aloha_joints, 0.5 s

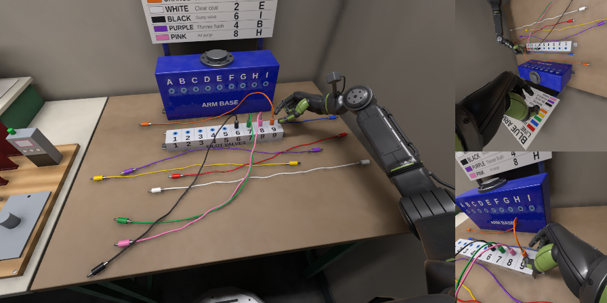R joints 41 42 -22 77 86 -60 19, 602 -253 78, 0 76 -65, 100 -1 0, 15, tips 15 26 124, 15 68 125, 7 43 74, -10 40 66, -22 40 59. L joints 122 19 -73 38 102 -94 -111, 628 169 467, 79 5 -61, 34 79 51, 14, tips 15 -26 125, 15 -67 125, 6 -44 75, -10 -40 66, -21 -39 59. Torso joints 388. Base. Head -8 49. Camera 101 -13 505, 65 -9 -75, -14 -99 0
[2.121, 0.329, -1.275, 0.661, 1.777, -1.642, -1.933, 0.15, 0.015, -0.026, 0.125, 0.015, -0.067, 0.125, 0.006, -0.044, 0.075, -0.010, -0.040, 0.066, -0.021, -0.039, 0.059, 0.710, 0.740, -0.378, 1.340, 1.500, -1.048, 0.339, 0.15, 0.015, 0.026, 0.124, 0.015, 0.068, 0.125, 0.007, 0.043, 0.074, -0.010, 0.040, 0.066, -0.022, 0.040, 0.059, 0.388, 0.000, 0.000, 0.000, -0.140, 0.847]

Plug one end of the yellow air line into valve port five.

[2.027, 0.500, -1.272, 0.979, 1.737, -1.524, -1.603, 0.15, 0.015, -0.026, 0.124, 0.015, -0.067, 0.125, 0.006, -0.044, 0.075, -0.010, -0.040, 0.067, -0.021, -0.039, 0.060, 0.855, 0.794, -0.368, 1.373, 1.545, -1.216, 0.222, 0.15, 0.015, 0.026, 0.124, 0.015, 0.068, 0.125, 0.006, 0.044, 0.074, -0.010, 0.040, 0.066, -0.022, 0.040, 0.059, 0.389, 0.000, 0.000, 0.000, -0.140, 0.847]
